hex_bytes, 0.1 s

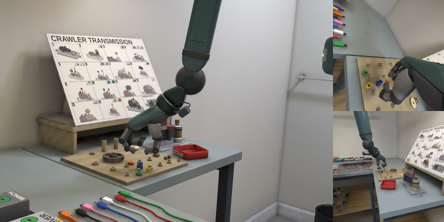R -56 289 996, -3 100 8, -100 -4 6, 11, tips 18 29 106, 17 66 108, 6 43 74. Base. Camera 336, 1 17 99, 100 -5 0

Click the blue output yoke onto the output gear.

8098088058047FD7F6E38800800800800800800800800800800800800
